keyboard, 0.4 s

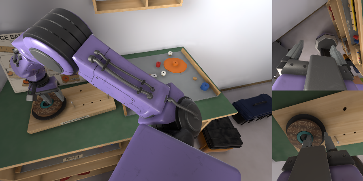R -385 508 360, 0 100 0, 96 0 29, 44. L -464 433 -144, 0 100 0, 47 0 88, 94. Base. Head -62 51. Camera 1384, 0 77 63, 100 0 0

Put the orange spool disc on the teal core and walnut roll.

R> d35 r31 w18
